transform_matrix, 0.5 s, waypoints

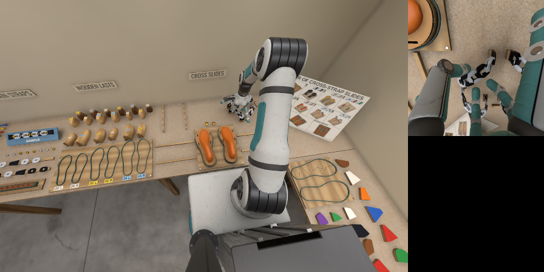R 608 -139 77, 0 0 -100, 60 -80 0, 42, tips 0 -29 147, 112 -36 129, 17 23 147, -17 23 147, -108 -35 133. Base. Camera 8 176 862, 48 -7 -87, -15 -99 0
matrix: 0.797 0.604 -0.004 0.608 0.604 -0.797 0.002 -0.139 -0.002 -0.004 -1.000 0.077; gripper: 0.042; thumb: 0.000 -0.029 0.147; index: 0.112 -0.036 0.129; middle: 0.017 0.023 0.147; ring: -0.017 0.023 0.147; little: -0.108 -0.035 0.133
base: 0.000 0.000 0.000

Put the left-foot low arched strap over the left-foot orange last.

matrix: 0.797 0.604 -0.004 0.607 0.604 -0.797 0.002 -0.139 -0.002 -0.004 -1.000 0.066; gripper: 0.014; thumb: 0.000 -0.019 0.147; index: 0.112 -0.036 0.130; middle: 0.011 0.016 0.147; ring: -0.011 0.015 0.147; little: -0.112 -0.036 0.130
